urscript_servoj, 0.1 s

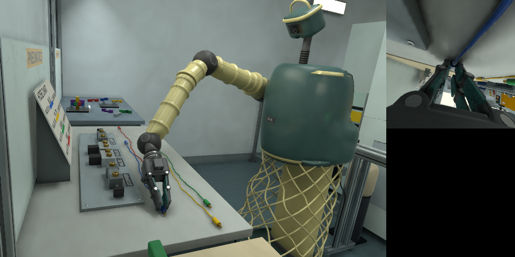R joints 108 -13 24 65 62 -40 60, 868 329 31, 3 85 -53, -100 3 0, 14. Torso joints 630. Camera 1125 1015 448, -43 -87 -24, -90 42 10
servoj([1.8907, -0.2316, 0.4220, 1.1261, 1.0886, -0.7037, 1.0499])
rq_move(224)
set_torso([0.630])

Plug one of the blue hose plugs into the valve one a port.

servoj([1.8976, -0.2329, 0.4225, 1.1292, 1.0880, -0.7037, 1.0553])
rq_move(255)
